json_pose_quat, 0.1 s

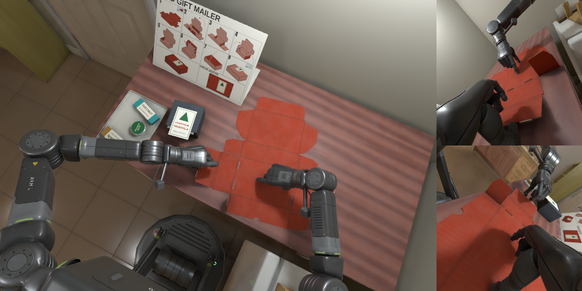R 495 -223 904, 4 1 -100, -19 98 1, 66, tips 17 -10 123, 15 100 125, 6 43 75, -10 40 66, -22 39 60. L 440 24 925, 16 -31 -94, -42 84 -35, 29, tips 16 -15 107, 16 -75 107, 6 -43 74, -10 -40 66, -21 -39 60. Base. Camera 273 -99 1870, 26 12 -96, 44 -90 1
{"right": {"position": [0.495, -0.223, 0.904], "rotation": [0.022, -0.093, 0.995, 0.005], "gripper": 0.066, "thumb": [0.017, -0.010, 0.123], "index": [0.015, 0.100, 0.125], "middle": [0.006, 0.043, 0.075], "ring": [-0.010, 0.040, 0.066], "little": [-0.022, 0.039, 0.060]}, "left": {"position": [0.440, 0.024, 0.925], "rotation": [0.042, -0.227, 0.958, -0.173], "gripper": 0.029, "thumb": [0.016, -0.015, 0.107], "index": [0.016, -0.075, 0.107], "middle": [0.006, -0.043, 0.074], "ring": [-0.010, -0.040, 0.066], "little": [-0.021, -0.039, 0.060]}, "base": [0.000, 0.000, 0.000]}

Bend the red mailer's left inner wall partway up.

{"right": {"position": [0.494, -0.226, 0.895], "rotation": [0.020, -0.091, 0.996, -0.006], "gripper": 0.051, "thumb": [0.018, -0.009, 0.122], "index": [0.015, 0.092, 0.127], "ring": [-0.010, 0.040, 0.067], "little": [-0.021, 0.039, 0.060]}, "left": {"position": [0.445, -0.001, 0.944], "rotation": [0.033, -0.228, 0.963, -0.142], "gripper": 0.022, "thumb": [0.018, -0.022, 0.105], "index": [0.016, -0.075, 0.108], "little": [-0.020, -0.039, 0.060]}}
